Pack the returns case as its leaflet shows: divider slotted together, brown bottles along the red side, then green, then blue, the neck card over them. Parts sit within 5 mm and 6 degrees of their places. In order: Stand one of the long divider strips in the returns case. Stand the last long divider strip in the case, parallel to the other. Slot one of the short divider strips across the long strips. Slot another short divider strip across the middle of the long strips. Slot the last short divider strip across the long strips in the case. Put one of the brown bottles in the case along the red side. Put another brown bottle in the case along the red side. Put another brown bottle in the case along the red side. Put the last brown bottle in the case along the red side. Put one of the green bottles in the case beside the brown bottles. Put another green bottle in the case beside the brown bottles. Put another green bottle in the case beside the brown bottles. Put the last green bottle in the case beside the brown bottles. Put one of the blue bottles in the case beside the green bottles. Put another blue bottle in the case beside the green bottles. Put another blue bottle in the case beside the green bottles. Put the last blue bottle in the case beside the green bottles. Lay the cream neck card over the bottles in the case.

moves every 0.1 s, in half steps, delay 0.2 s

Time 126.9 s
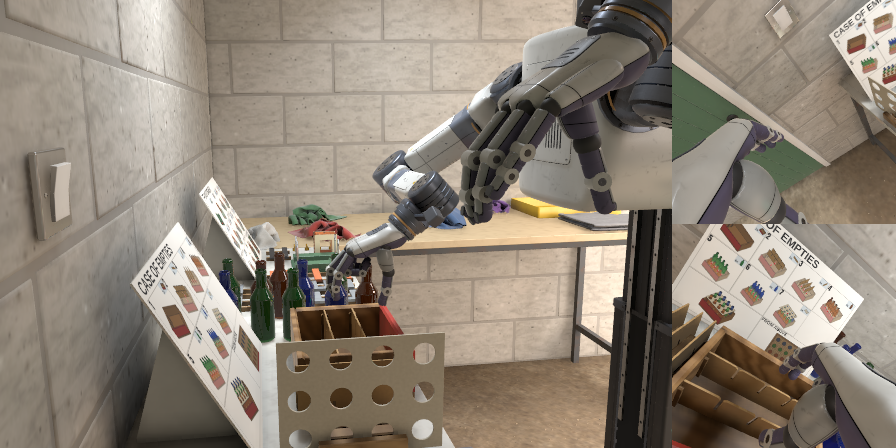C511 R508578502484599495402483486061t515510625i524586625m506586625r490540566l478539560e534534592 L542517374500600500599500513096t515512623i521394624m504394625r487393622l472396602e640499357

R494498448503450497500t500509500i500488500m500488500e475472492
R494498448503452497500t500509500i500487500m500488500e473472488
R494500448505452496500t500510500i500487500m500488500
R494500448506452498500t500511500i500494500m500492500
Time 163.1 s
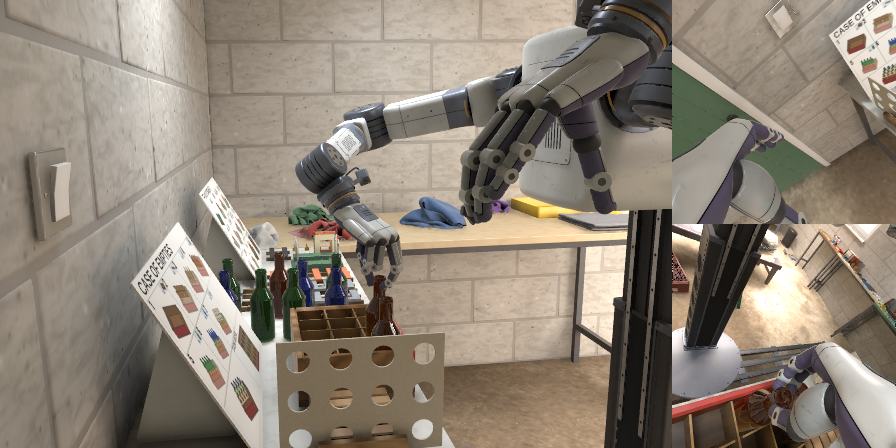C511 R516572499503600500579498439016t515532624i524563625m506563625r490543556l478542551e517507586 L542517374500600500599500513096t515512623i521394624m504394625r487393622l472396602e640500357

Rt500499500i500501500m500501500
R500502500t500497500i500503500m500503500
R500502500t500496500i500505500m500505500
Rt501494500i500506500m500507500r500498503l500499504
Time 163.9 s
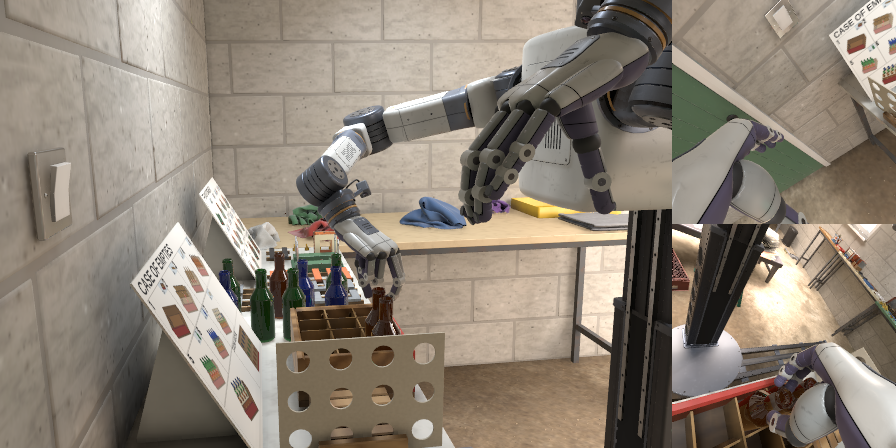C511 R516576499503600500579498439031t515524624i524570625m506570625r490541559l478540554e517508585 L542517374500600500599500513096t515512623i521394624m504394625r487393622l472396602e640500357

R495446509r500500502l500500502
R485418523r500500502
R472416545500500503500r500500502e514452537
R455436575499500506500r500500502l501500501
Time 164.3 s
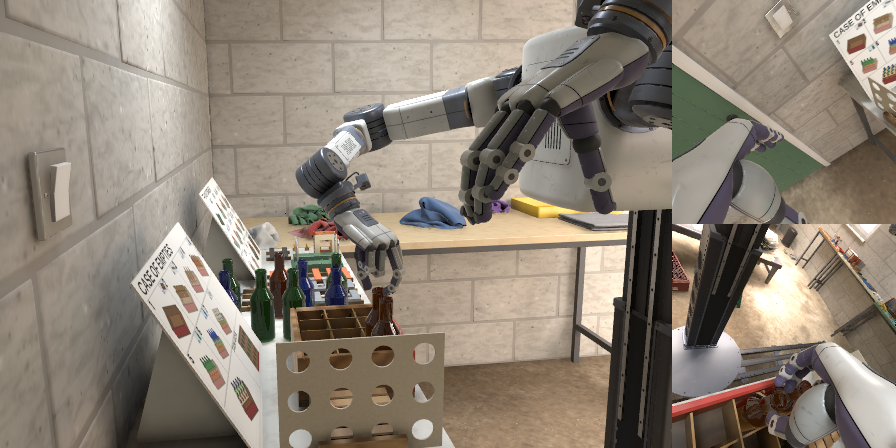C511 R516568500503600500579498439030t515524624i523569625m507569625r490541563l478540558e518504588 L542518374500600500599500513096t515512623i521394624m504394625r487393622l472396602e640500357

R444470593501500507500
R438498601499500506500
R433514602499500506500l500499501e535496544
R435520604499500506500e533498538
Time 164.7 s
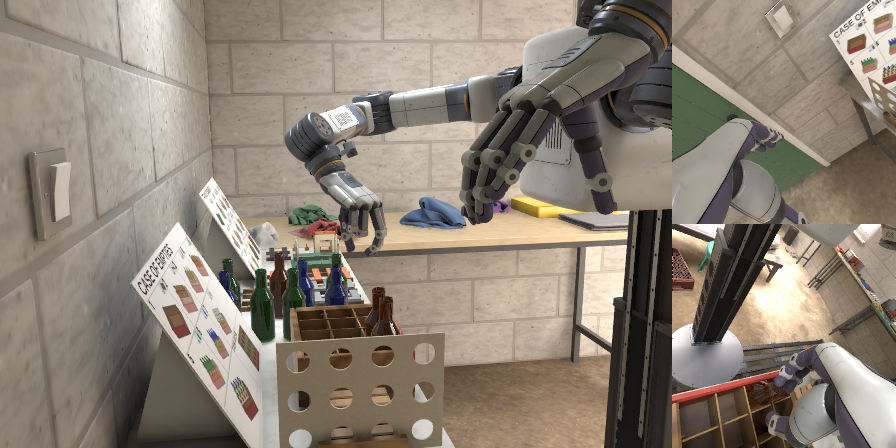C511 R508557513499600500579501438030t515524624i523569625m507569625r490541565l479540559e522499596 L542517374500600500599500513096t515512623i521394624m504394625r487393622l472396602e640500357

R435520601499500508500e525494528
R436520603499500508500
R436520603501498507500
R436520603501498507500
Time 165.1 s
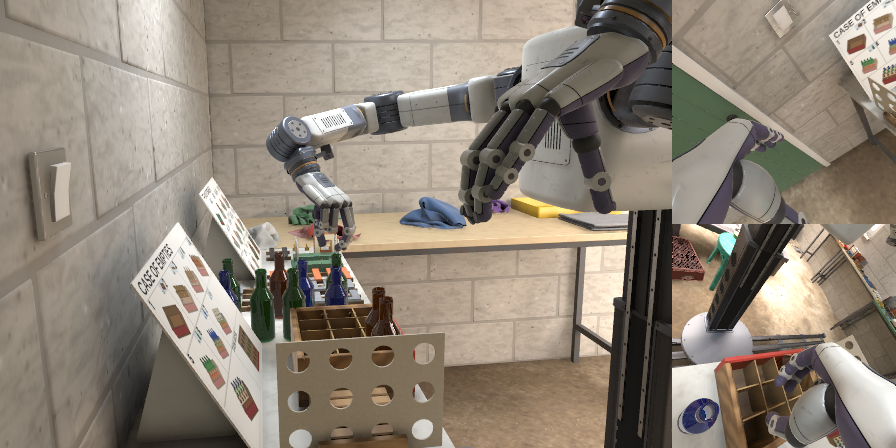C511 R492561537494600498579504438030t515524624i523569625m507569625r490541566l478539560e530498606 L542517374500600500599500513096t515512623i521394624m504394625r487393622l472396602e640500357

R433520602501500507500
R435520601501500507500
R436520600501500507500e490504490
R438520598499500508500e483500485
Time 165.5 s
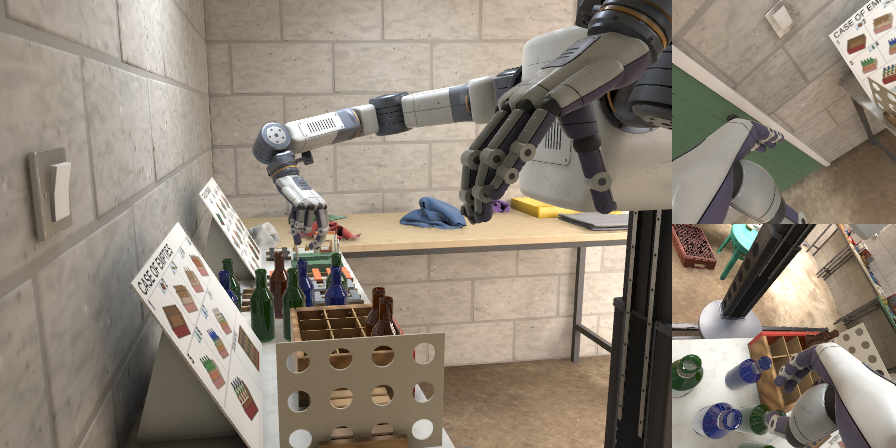C511 R479565558489599497579507439030t515524624i523569625m507569625r490541566l478539560e532500607 L542517374500600500599500513096t515512623i521394624m504394625r487393622l472396602e640500357

R447518584
R461512560501500504500
R478506533501500504500
R490502513
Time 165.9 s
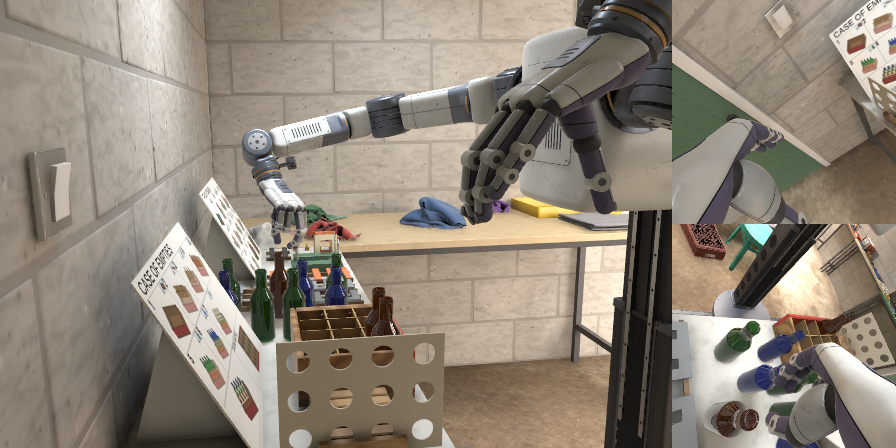C511 R467569577486599496578509439030t515524624i523569625m507569625r490541566l478539560e528501603 L542517374500600500599500513096t515512623i521394624m504394625r487393622l472396602e640500357

hold
hold
hold
R498510501
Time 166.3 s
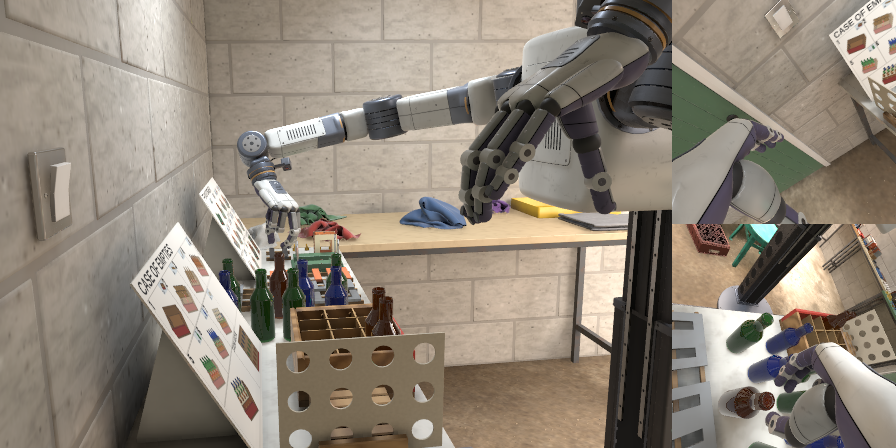C511 R465569580484599496578511439030t515524624i523569625m507569625r490541566l478539560e528501603 L542517374500600500599500513096t515512623i521394624m504394625r487393622l472396602e640500357

R498522501
R500532500
R500536500t500504500i500495500m500496500
R500534500
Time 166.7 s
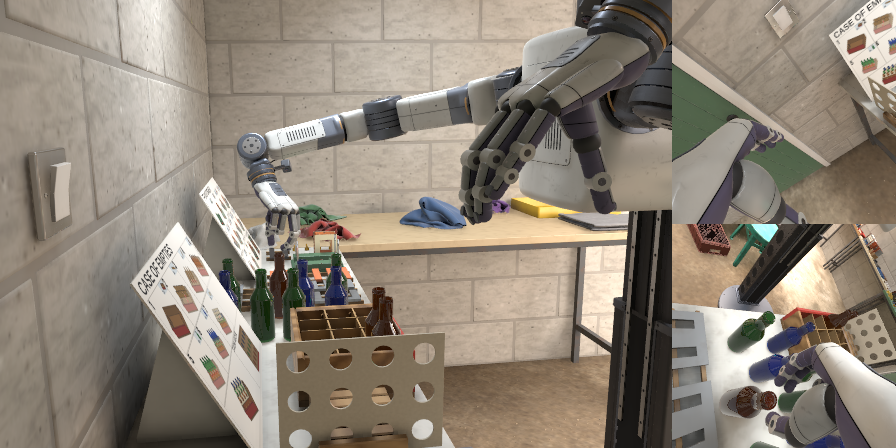C511 R465572580484599497578511439030t515524624i523569625m507569625r490541566l478539560e528503602 L542517374500600500599500513096t515512623i521394624m504394625r487393622l472396602e640500357

R500526500t500504500i500495500m500496500
R500514500t500504500i500495500m500496500
R500508500i500495500m500496500
Rt500504500i500499499m500496500
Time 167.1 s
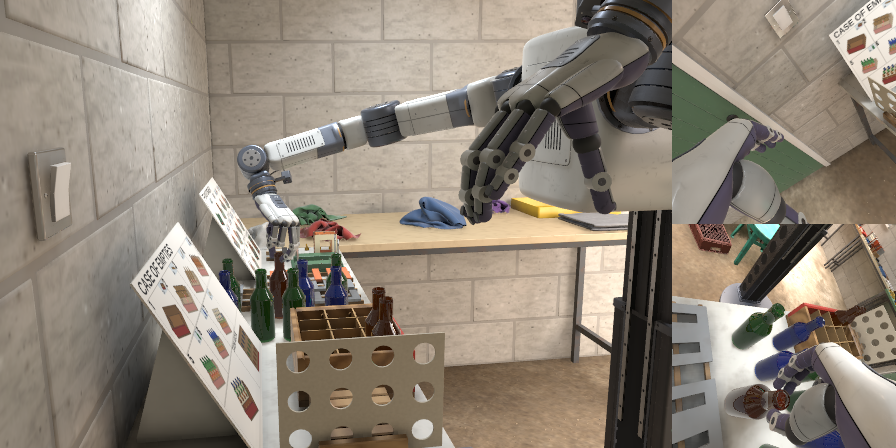C511 R465579580484599497578511439022t515528624i523564626m507565625r490541566l478539560e527505601 L542517374500600500599500513096t515512623i521394624m504394625r487393622l472396602e640500357

Rt500501500i500498499m499500500
Rt500510497i499494498m500497498r500500499l501501499
Rt501519494i498489497m500493496r500500497l501500497
Rt501518494l501500497
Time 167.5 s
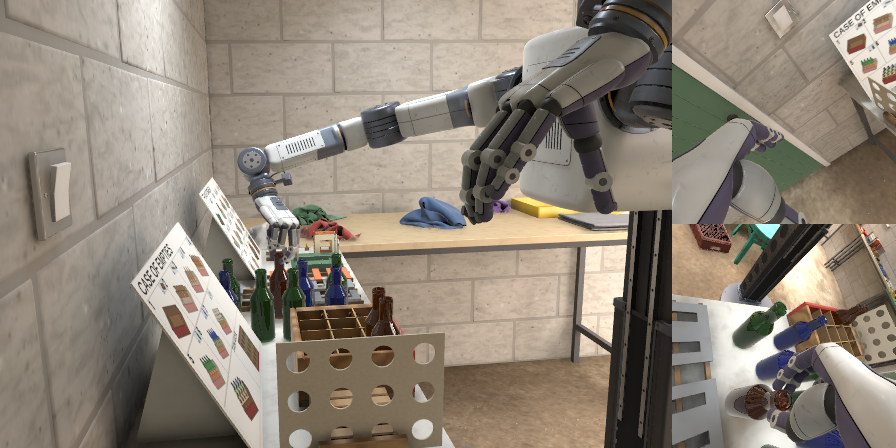C511 R465579580484599497578511439018t515529624i524562625m506563625r490541565l479539560e527506601 L542517374500600500599500513096t515512623i521394624m504394625r487393622l472396602e640500357

Rm499492497r500500497l501500497
R500498500t502517495r500500497l501500497
R500488500
R500470500r500500497l500500498
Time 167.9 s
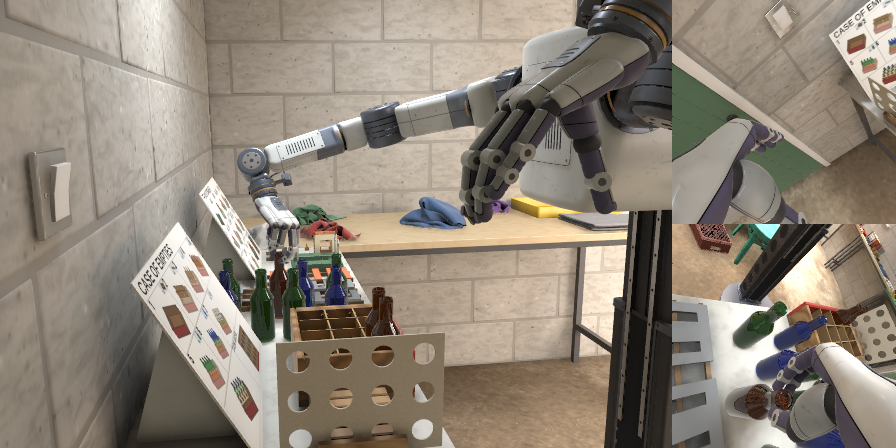C511 R465579580484599497578511439016t515530624i523561625m506562624r490540562l479539556e527506601 L542517374500600500599500513096t515512623i521394624m504394625r487393622l472396602e640500357

R502440499
R503406497r500501497l500500498e508456519
R505380491t502520493i499489496m500492497l500501498e512446521
R512374483t503522492i498487496m500491496e513450520
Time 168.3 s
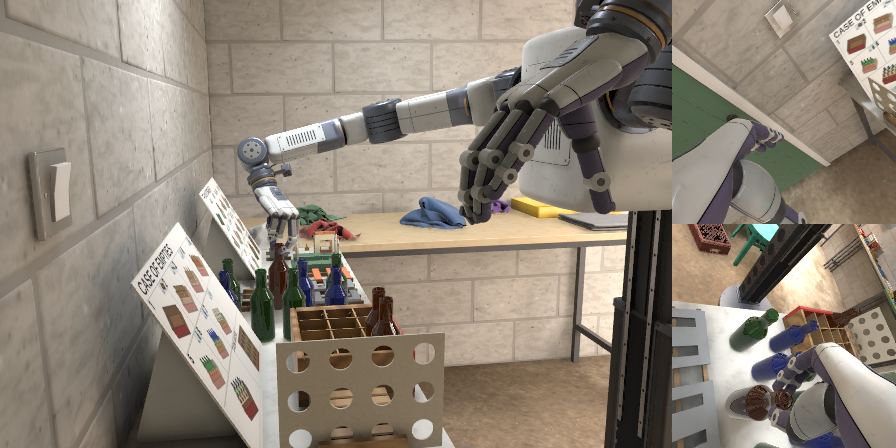C511 R465568580484599497578511439016t515530624i523561625m506562624r490540559l479539554e528501604 L542517374500600500599500513096t515512623i521394624m504394625r487393622l472396602e640500357

R523378468t503524491i498487495m500490496r499501499l500501499e518456522
R536390453l500501499e523462522
R550408434i498486495r500501499e521468519
R560426418m500489495r500501499l500501499
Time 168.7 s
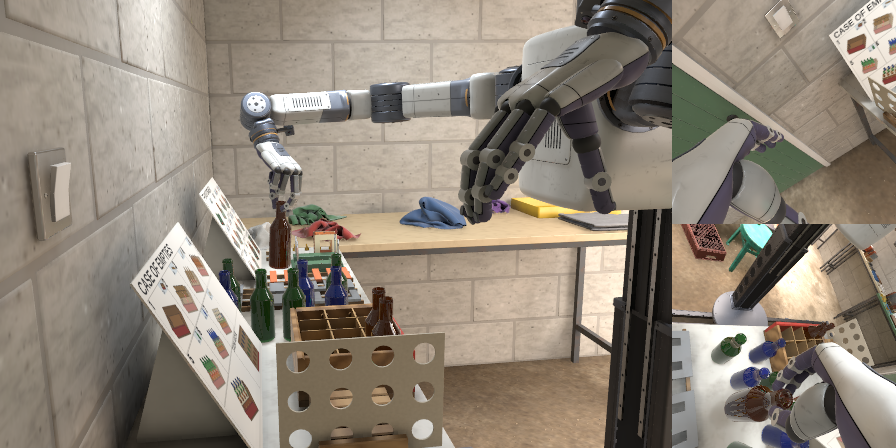C511 R470543574483599497578511439015t515531624i524561625m506562625r490542557l478541552e533491608 L542518374500600500599500513096t515512623i521394624m504394625r487393622l472396602e640500357

R569448407
R573468403
R577484397
R577496397e499494498
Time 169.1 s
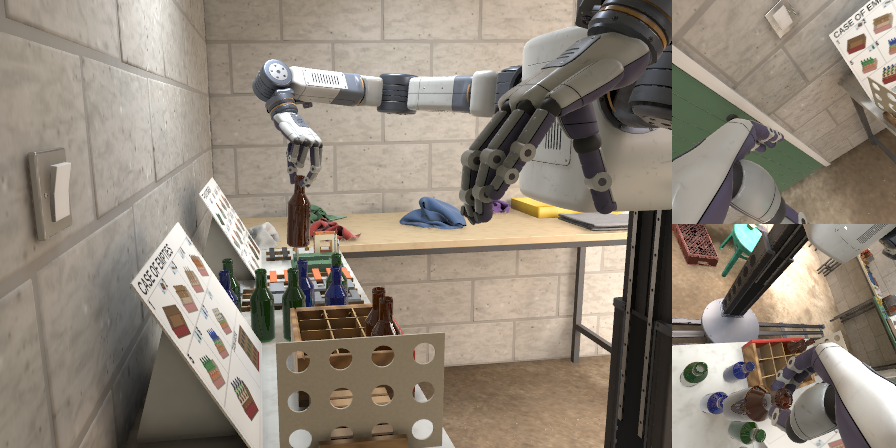C511 R483531555483599497578512439015t515531624i525561625m507562625r490542556l478541551e537488612 L542517374500600500599500513096t515512623i521394624m504394625r487393622l472396602e640500357

R577500395e491490492
R577502395499500498500
R577506395
R577514395
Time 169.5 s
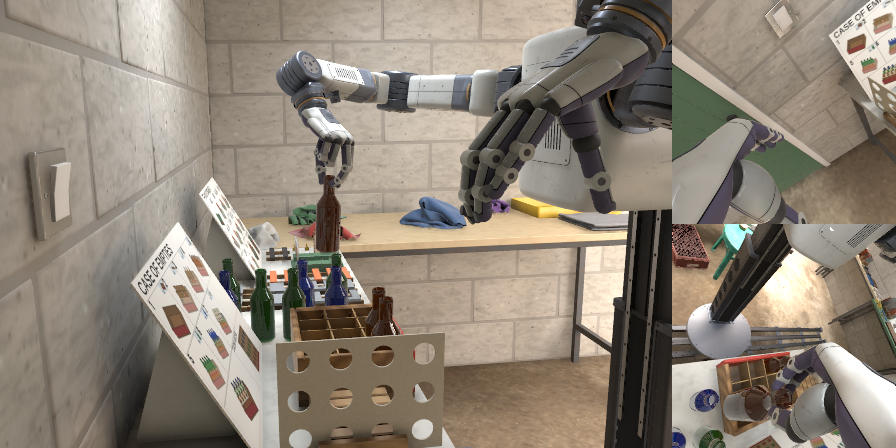C511 R499530534483599498578512439015t515531624i525561625m507562625r490542556l478542551e535486610 L542517374500600500599500513096t515512623i521394624m504394625r487393622l472396602e640500357

R567536408
R554568426e470522473
R534582452e478526479
R515572477e489524486
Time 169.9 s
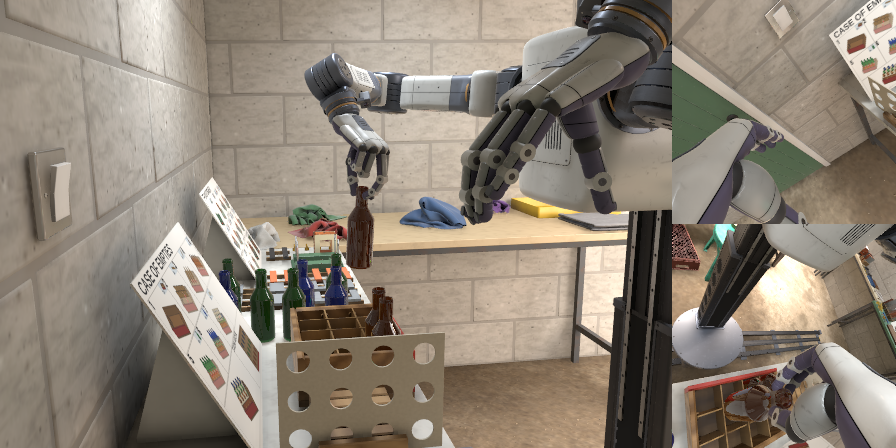C511 R513538516484599498578512439015t515531624i525561625m507562625r490542556l478542551e528489604 L542517374500600500599500513096t515512623i521394624m504394625r487393622l472396602e640500357

R504546492
R502520499
hold
R500500500
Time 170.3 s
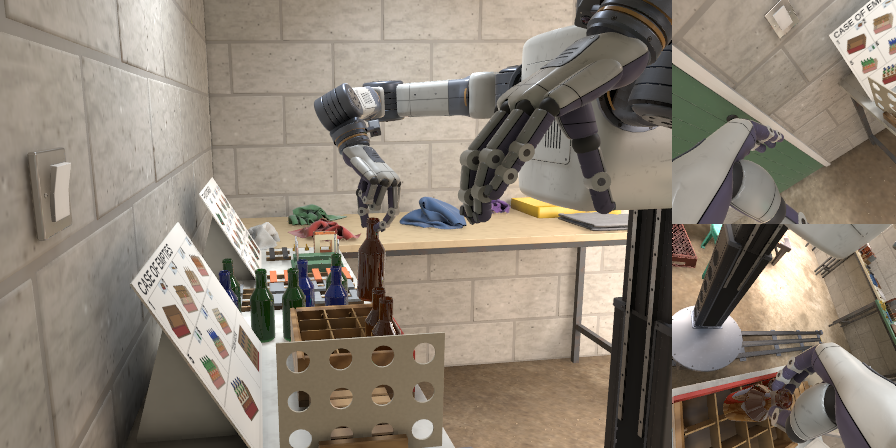C511 R515548513484599497578511439015t515531624i525561625m507562625r490542556l478542551e527492603 L542517374500600500599500513096t515512623i521394624m504394625r487393622l472396602e640499357

Rt504523491r500501500
hold
hold
R499518498498500494500
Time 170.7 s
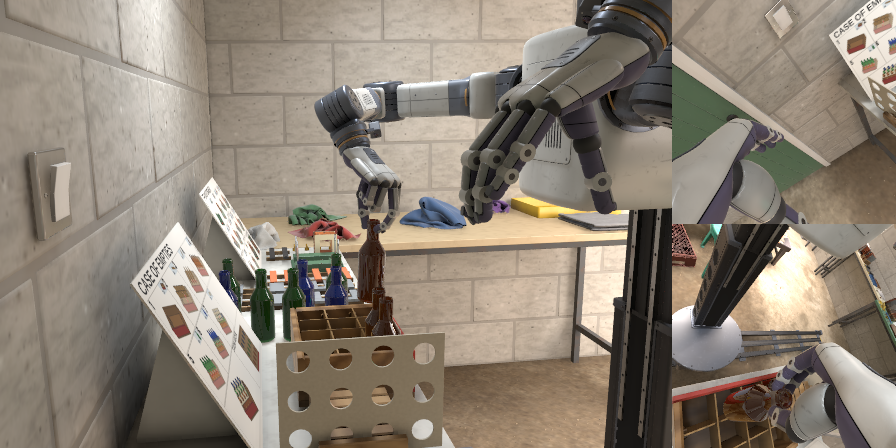C511 R515548513484599497578511439015t515531624i525561625m507562625r490543556l478542551e527492603 L542517374500600500599500513096t515512623i521394624m504394625r487393622l472396602e640499357

R499536498497500490500
R499548498497500493500
R500552500497500497500
R500562500
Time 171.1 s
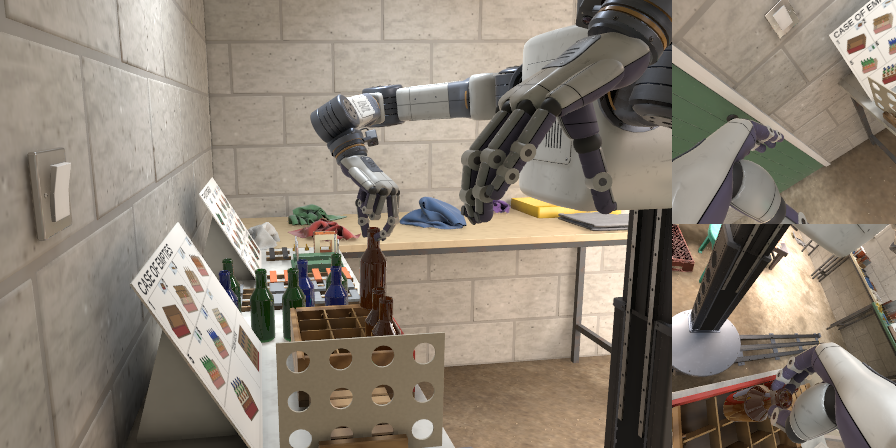C511 R515554512489599495579506438015t516531624i525561625m507562625r490543556l478542551e527496602 L542517374500600500599500513096t515512623i521394624m504394625r487393622l472396602e640499357

R500574500e497526493
R500578500e495524491
R500572500
R500550500
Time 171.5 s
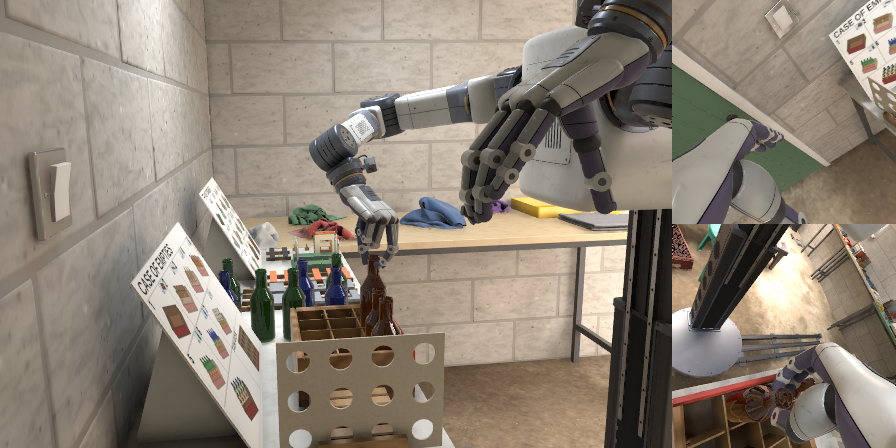C511 R515569512489599495579505439015t516531624i525561625m507562625r490543556l478542551e526502601 L542517374500600500599500513096t515512623i521394624m504394625r487393622l472396602e640500357

R500528500t503517494i497489496m499491496
R500512500t501506499i499496499m500497499
Rt500499500i500501500m500501500
Rt500497500i501503500m500504500
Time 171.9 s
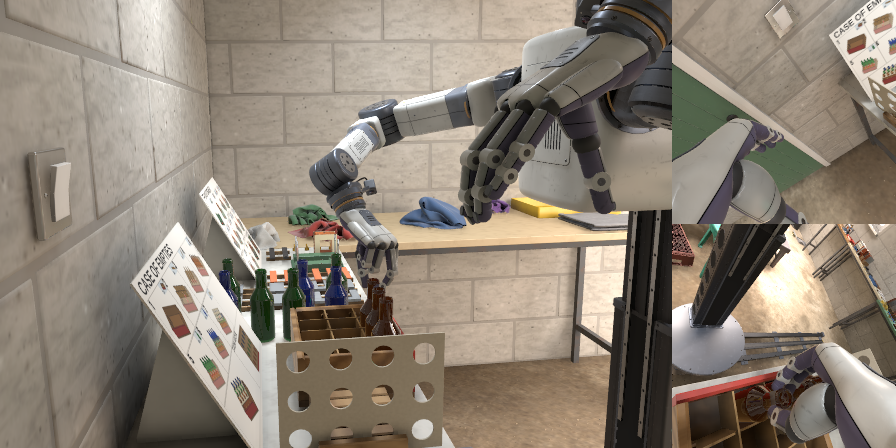C511 R515576512489599495579505438016t516531624i524561625m506562625r490543556l478542551e526505600 L542517374500600500599500513096t515512623i521394624m504394625r487393622l472396602e640500357

Rt500496500i500505500m500505500
Rt500494500i500509500m500507500r500498503l500499504
Rt500496500i499506500m500504500r500499503l500499503
Rr500498506l501498506
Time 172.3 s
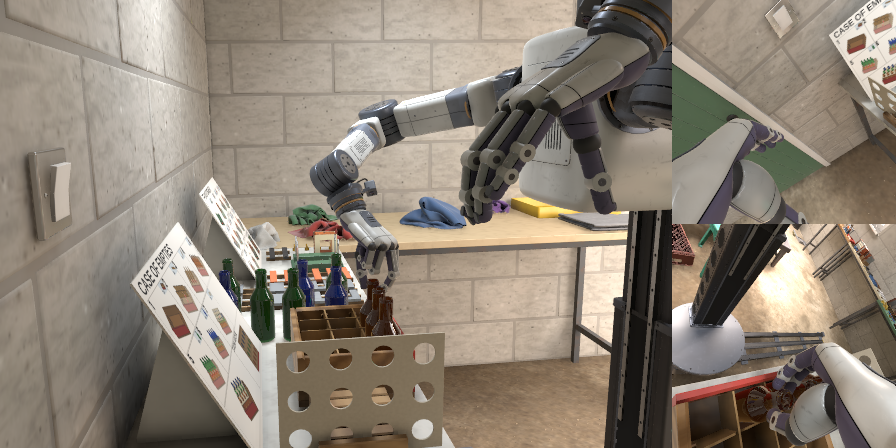C511 R515576512489599495579506439026t516526624i524567626m507567625r490543557l478541552e526505600 L542518374500600500599500513096t515512623i521394624m504394625r487393622l472396602e640500357

R500488500i499500500l501500503
R500470500m500500501l500500503
R491442505r500500502l500500502
R476416512r500500502
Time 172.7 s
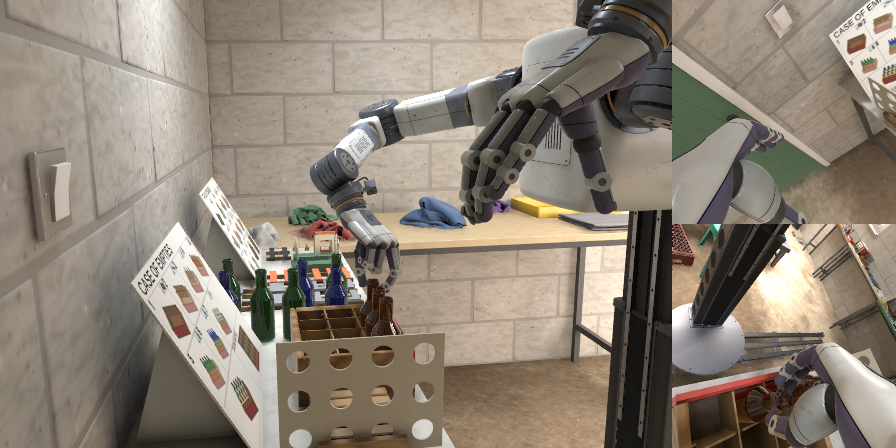C511 R515574512489599495579506439031t515524624i523570626m507569625r490541563l478540557e526504600 L542517374500600500599500513096t515512623i521394624m504394625r487393622l472396602e640500357

R465414518500510500500r500500502
R459436520497526500500r500500502l501500501e516470520
R453460522493540498500e527478530
R444474527493548498500
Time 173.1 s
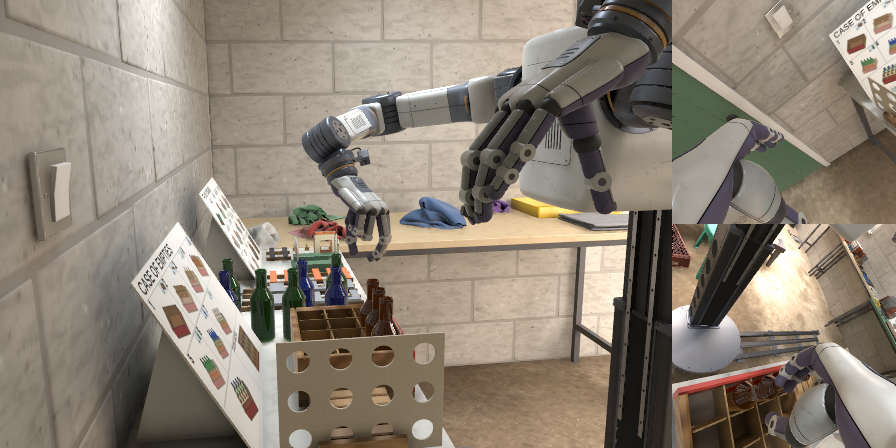C511 R509558515488599495574505432031t515524624i523570626m507569626r490541565l478540559e528498604 L542517374500600500599500513096t515512623i521394624m504394625r487393622l472396602e640500357

R437484530493552498500
R431490532493552501500
R427496533493552501500
R424500536493552501500
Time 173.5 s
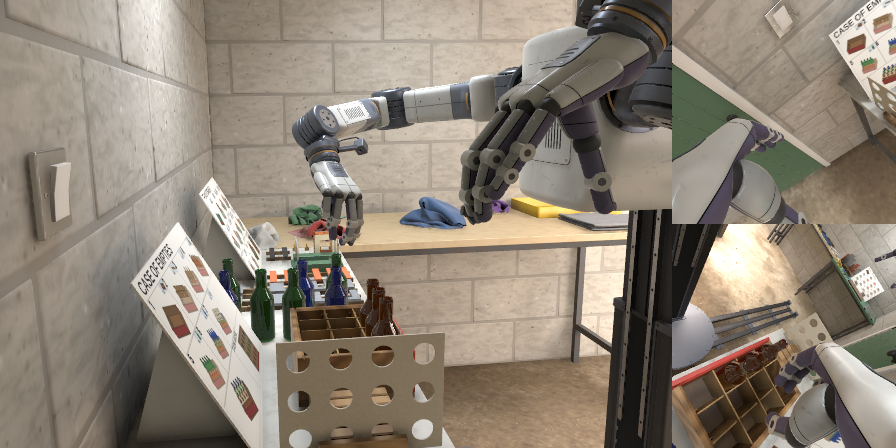C511 R496554521488599494546500411031t515524624i523570626m507569626r490541566l479540559e534496610 L542517374500600500599500513096t515512623i521394624m504394625r487393622l472396602e640500357

R424502536492552499500
R424500536492552499500e514496512
R422500537493552501500e508494507
R424500536493552501500e507496505
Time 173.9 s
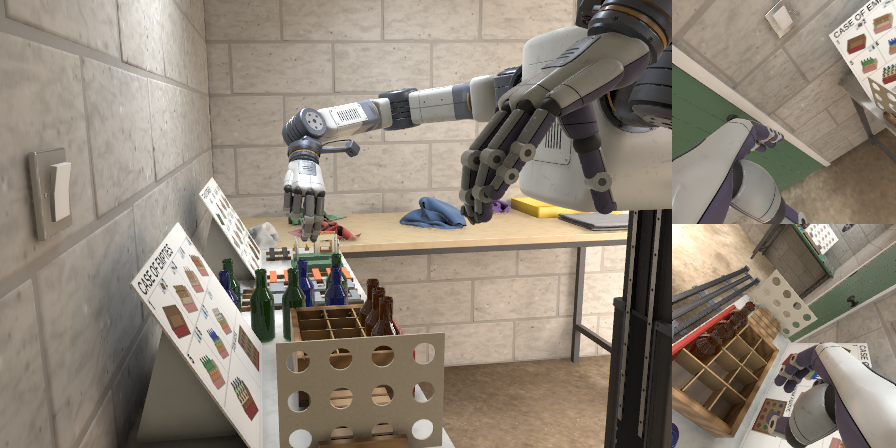C511 R480554529486599493509495401031t515524624i523570626m507569626r490541566l479540559e538497613 L542517374500600500599500513096t515512623i521394624m504394625r487393622l472396602e640499357

R424500536493552501500e501496502
R422500534493552501500
R423500529493552501500
R421500523493552501500
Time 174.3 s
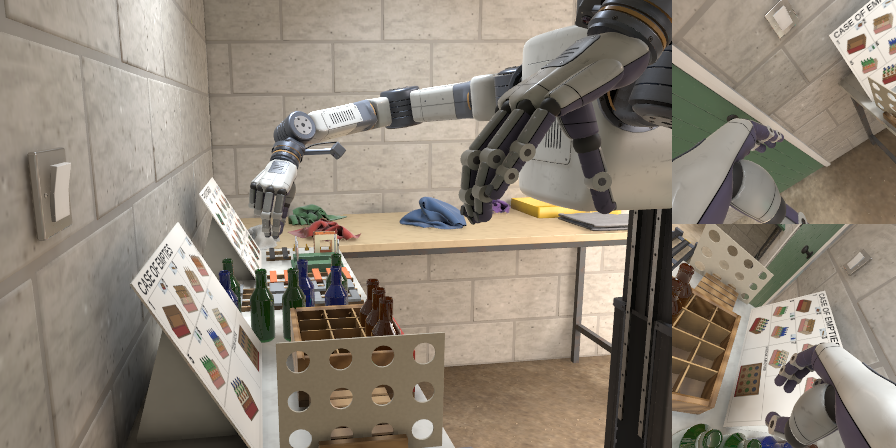C511 R464554536484599494473490404031t515524624i523570626m507569626r490541566l479540559e538496613 L542518374500600500599500513096t515512623i521394624m504394625r487393622l472396602e640500357

R420500518493552501500
R416500514493552501500
R415500506493550501500e460486466
R413500500494550499500
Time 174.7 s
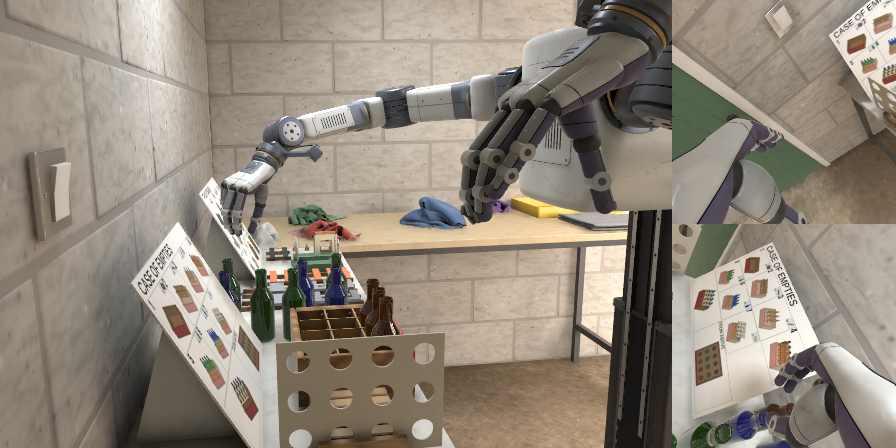C511 R447554540483598495439485422031t515524624i523570626m507569626r490541566l479540559e534495610 L542517374500600500599500513096t515512623i521394624m504394625r487393622l472396602e640500357

R416506498494552499500
R427514495493552501500
R437532494494544502500
R448554496497530500500
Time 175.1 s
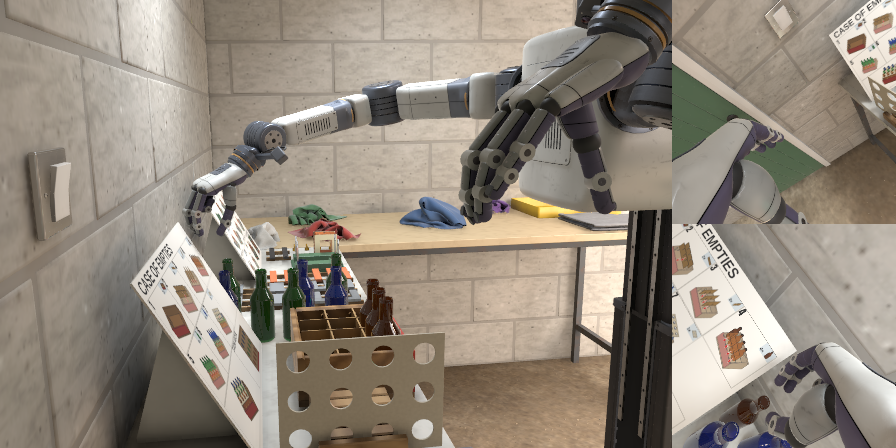C511 R430555541482598496415482450031t515524624i523570626m507569626r490541566l479540559e525493601 L542518374500600500599500513096t515512623i521394624m504394625r487393622l472396602e640500357

R463568499500516500500
R480562498
R493544498
R499520498
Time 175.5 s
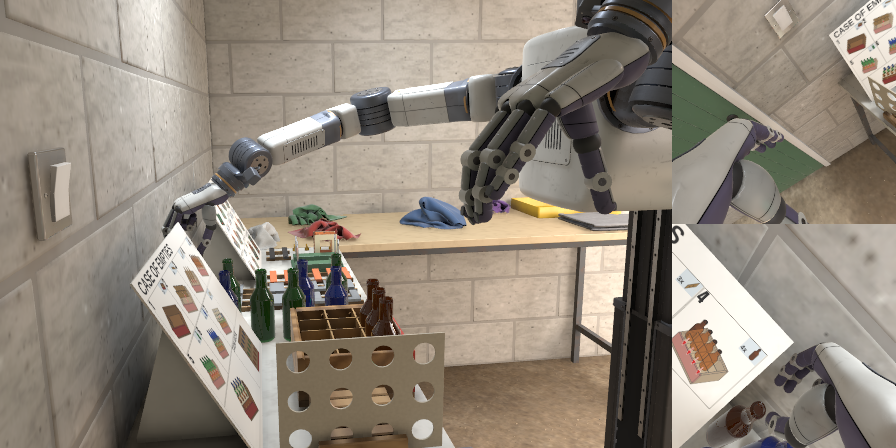C511 R422567540482598497409482462031t515524624i523570626m507569626r490541566l479540559e520499593 L542518374500600500599500513096t515512623i521394624m504394625r487393622l472396602e640500357

hold
hold
hold
R500510500e497498497
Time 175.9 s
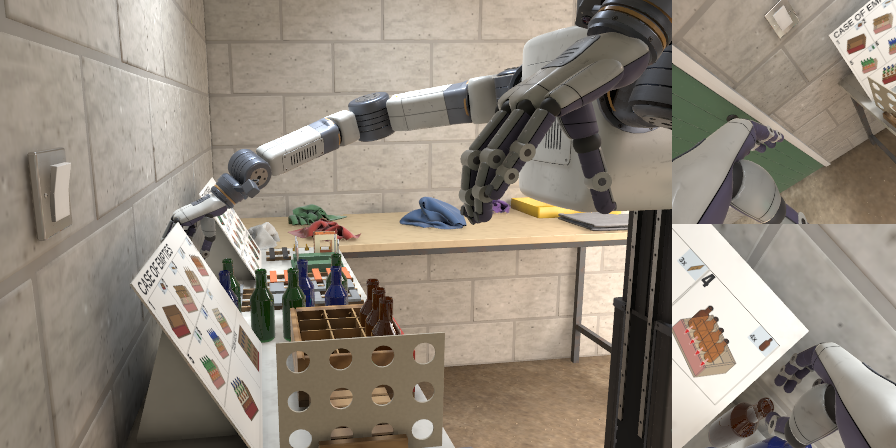C511 R422569540481598497409481462031t515524624i523570626m507569626r490541566l479540559e520501592 L542517374500600500599500513096t515512623i521394624m504394625r487393622l472396602e640500357

R500522500
R502532499
R502536499t500504501i500494500m500494500
R502534499
R500526500t499504501i500494500m500494500
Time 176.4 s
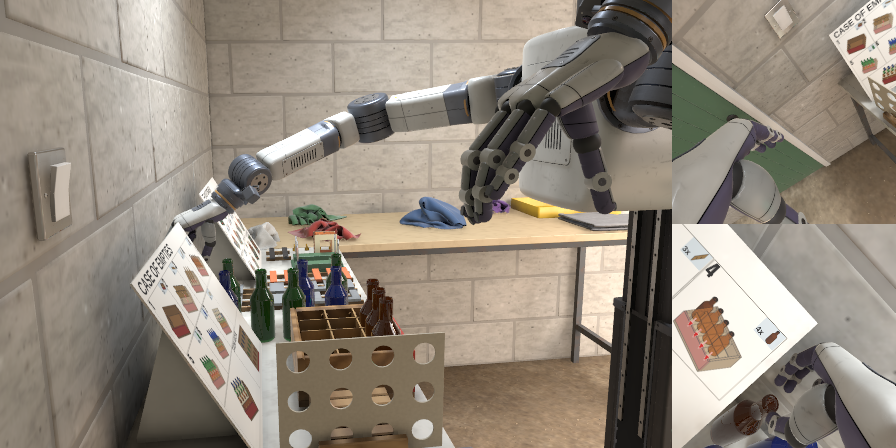C511 R422574540481598497409482462031t515524624i523570626m507569626r490541566l479540559e519503591 L542517374500600500599500513096t515512623i521394624m504394625r487393622l472396602e640500357

R500516500t499506500i500494500m500494500
R500508500t500506500i500494500m500494500
Rt500503499i500498499m500498499
Rt501512497i499495498m499495497r500500499
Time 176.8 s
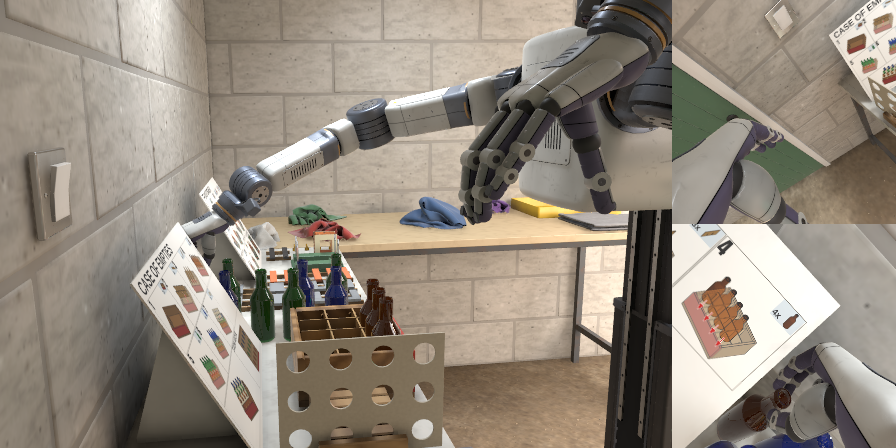C511 R422579540481598497409481462019t515529625i524562626m507562626r490541566l479540559e519505590 L542517374500600500599500513096t515512623i521394624m504394625r487393622l472396602e640500357

Rt502521493i499491497m499491495r500500497l500500497
Rt503528490i498487496m499487494
Rt503526490i498487495r500500497
R500490500t503526490i497486495m499486494r500500497l501500498
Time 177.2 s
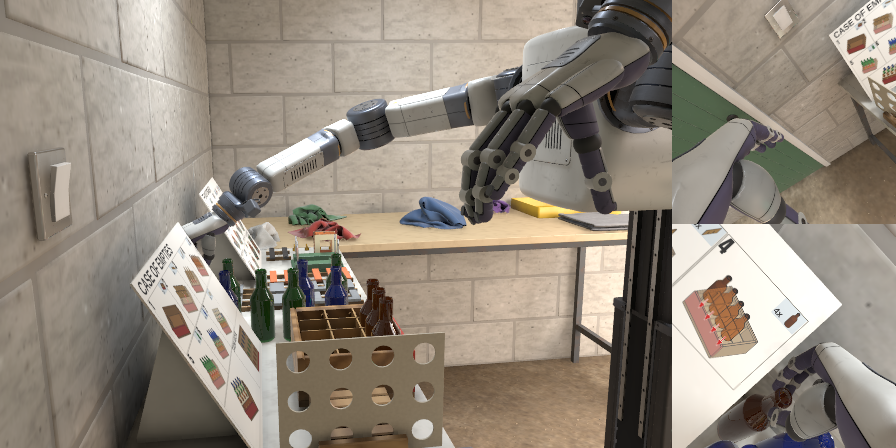C511 R422579540481598497409481462016t515531625i524561626m506561625r490541564l479540558e519505590 L542517374500600500599500513096t515512623i521394624m504394625r487393622l472396602e640500357

R500472500l501501498
R498440501r500500497l500501498
R500406500e505448519
R502380499r500501497l500500498
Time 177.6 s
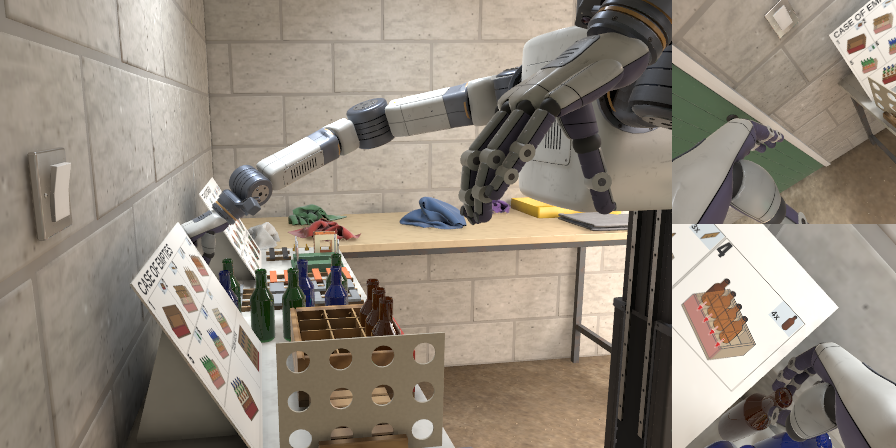C511 R422576540481598497409482462015t515531625i523561625m505561625r490541561l479540555e519503592 L542518374500600500599500513096t515512623i521394624m504394625r487393622l472396602e640500357

R502372499
R506372498l500501498
R513374500t502526490r499501498
R537396501499492498500e525456531
